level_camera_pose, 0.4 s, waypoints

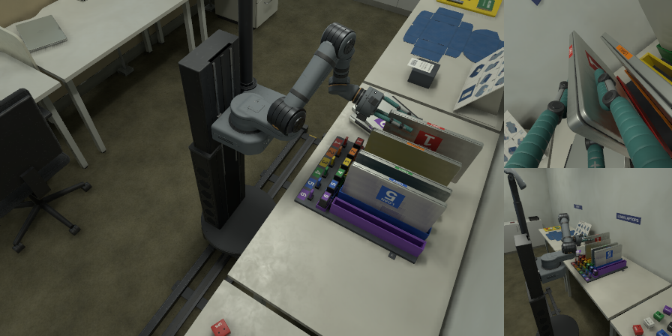R 578 938 917, 83 17 -53, -54 1 -84, 31. Base. Camera 1192, 0 79 61, 100 0 0
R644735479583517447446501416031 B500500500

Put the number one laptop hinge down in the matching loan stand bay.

R637736484583518447446501416000
